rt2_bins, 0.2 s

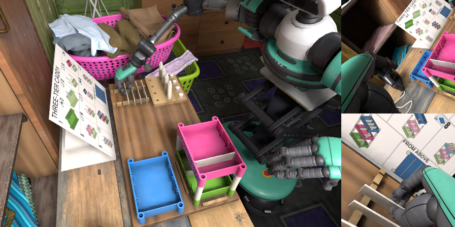R 650 -347 61, 0 0 -100, 98 -17 0, 0, tips 15 39 124, 23 53 125, 6 53 125, -10 40 63, -21 39 57. L 520 364 360, 17 -18 -97, -67 70 -25, 96, tips 15 12 123, 21 -106 124, 4 -106 125, -12 -107 122, -28 -104 102. Base. Camera 863 449 752, -34 -61 -72, -89 45 4

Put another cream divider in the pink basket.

0 126 133 151 128 128 133 255 128 128 128 128 128 128 128 128 128 128 128 127 128 129 127 128 128 128 128 128 128 0 128 128 128 128 128 128 128 128 128 128 128 128 128 128 128 128 128 128
